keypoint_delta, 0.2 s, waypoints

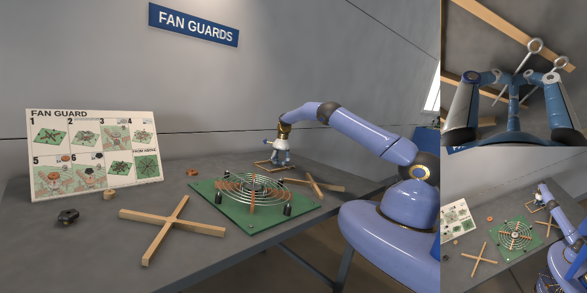R 366 382 1204, 0 100 -1, 82 0 58, 0, tips 0 -10 131, 5 4 131, -5 4 132. Base. Camera 395, 3 25 97, 99 -10 0

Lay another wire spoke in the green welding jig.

R500499500t500507496i491494493m509494493 B500500500
